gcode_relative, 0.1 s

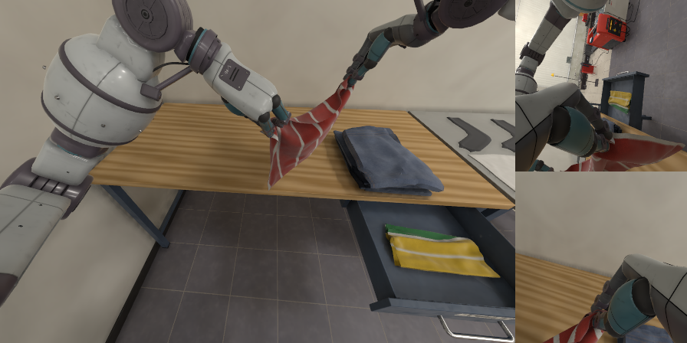R 818 -224 1167, 16 37 -92, 99 -6 15, 0, tips 20 43 154, 31 60 154, 6 63 156. L 586 12 1126, 52 -35 -78, 56 83 0, 0, tips 21 -51 154, 35 -63 155, 5 -63 155. Base. Head 5 45. Camera 235 7 1329, 70 6 -71, 9 -100 0

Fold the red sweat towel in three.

T1 G91 G1 X3.1 Y0.4 Z0.1 A0.0 B0.0 C0.4 S0.0
T2 G91 G1 X-0.1 Y-2.5 Z-0.1 A0.1 B0.0 C0.7 S0.0
